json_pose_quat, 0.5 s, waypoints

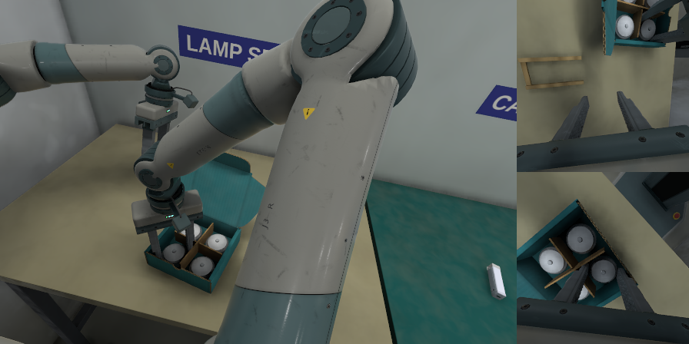R 406 -42 33, 0 -1 -100, -57 82 -1, 59. L 590 90 130, -24 8 -97, -97 0 24, 59. Camera 85 -230 585, 77 5 -63, 17 -98 13
{"right": {"position": [0.406, -0.042, 0.033], "rotation": [0.001, -0.297, 0.955, -0.003], "gripper": 0.059}, "left": {"position": [0.590, 0.090, 0.130], "rotation": [0.058, 0.697, -0.705, -0.117], "gripper": 0.059}}

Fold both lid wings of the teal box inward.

{"right": {"position": [0.397, -0.092, 0.117], "rotation": [-0.021, -0.351, 0.936, 0.008]}, "left": {"position": [0.585, 0.038, 0.131], "rotation": [0.054, 0.695, -0.708, -0.113]}}
